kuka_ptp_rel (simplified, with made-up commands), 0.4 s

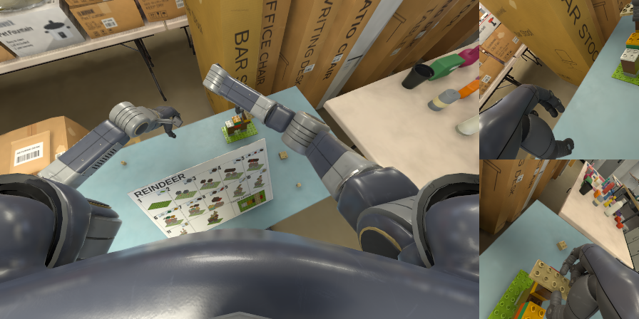R joints -13 60 -57 43 13 -104 114, 577 -31 923, 0 0 -100, 36 -93 0, 16, tips 17 25 107, 17 67 108, 6 45 63, -10 41 57, -22 41 52. L joints 76 58 -101 109 35 -60 38, 474 252 943, 0 -1 -100, -100 7 0, 44, tips 15 -17 124, 23 -76 126, 6 -76 125, -10 -41 66, -22 -39 60. Torso joints 670. Base. Head 0 66. Camera 93 2 1507, 40 0 -91, 0 -100 0

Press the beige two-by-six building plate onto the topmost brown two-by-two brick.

R: PTP_REL {A1 0.23, A2 0.35, A3 0.19, A4 0.81, A5 -0.03, A6 -0.93, A7 -0.31}
R: GRIP(0.6)
R: SET_ring({ring_x -0.9, ring_y 1.1, ring_z -1.0})
R: SET_little({little_x -0.3, little_y 1.0, little_z -0.9})
L: PTP_REL {A1 0.06, A2 0.00, A3 -0.03, A4 0.04, A5 0.00, A6 0.02, A7 -0.01}
L: GRIP(43.7)
